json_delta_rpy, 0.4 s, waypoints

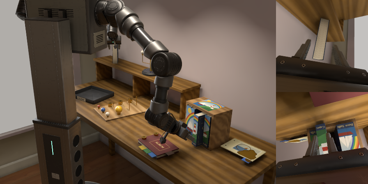R 69 -649 70, 62 -49 -62, 62 79 -1, 24. L 731 71 339, 66 26 -71, -37 93 0, 62. Base. Camera -1219 -858 788, 88 33 -35, 35 -93 0

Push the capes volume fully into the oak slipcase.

{"right": {"position": {"x": 2.4, "y": -2.6, "z": -0.4}, "rotation": {"roll": 0.0, "pitch": 0.1, "yaw": -0.1}, "grip": 0.12}, "left": {"position": {"x": 0.1, "y": -0.3, "z": 0.0}}}
